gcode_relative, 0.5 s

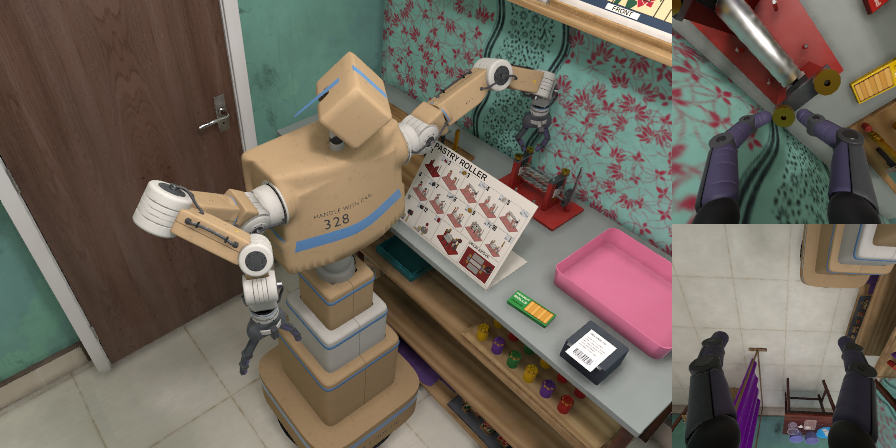R 274 -383 229, 0 0 -100, 0 100 0, 126, tips 0 -74 146, 0 74 147. L 74 800 165, 2 4 -100, -65 -76 -4, 29, tips 0 23 146, 0 -23 146. Base. Camera 961 -686 1345, -58 42 -69, 60 80 -2

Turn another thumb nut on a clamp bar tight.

T2 G91 G1 X0.3 Y0.0 Z-0.3 A-0.1 B-0.3 C50.4 S31.2
T2 M100 (thumb) 0.0 1.1 -0.1
T2 M100 (index) 0.0 -0.6 1.1
